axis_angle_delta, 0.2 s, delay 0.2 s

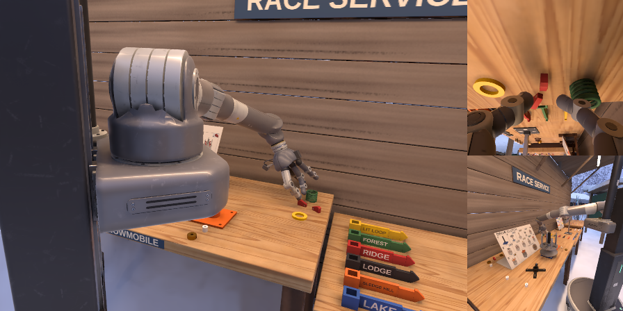R 659 410 54, 32 -42 -85, 82 58 2, 31, tips 0 -28 176, 30 125 157, 0 26 178, -30 125 157. Base. Camera -21 -505 496, 38 88 -27, 92 -38 5

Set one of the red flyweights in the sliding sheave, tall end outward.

position: 0.0 0.0 -0.3; rotation: 0.01 -0.68 -0.73 0.3; gripper: 3.0; thumb: 0.0 0.0 0.0; index: 0.0 0.0 0.0; middle: 0.0 -0.1 0.0; ring: 0.0 0.0 0.0
base: 0.0 0.0 0.0
